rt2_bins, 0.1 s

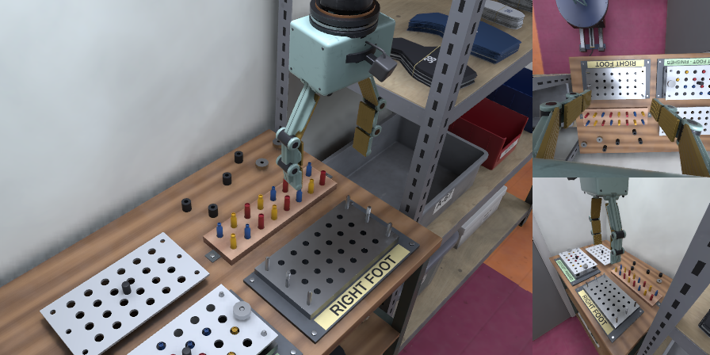R 656 495 1114, -1 -1 -100, -4 100 -1, 130. Base. Camera 153 949 1688, 61 -41 -68, -54 -84 1

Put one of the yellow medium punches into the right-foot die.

0 141 135 117 128 128 131 114 128 128 128
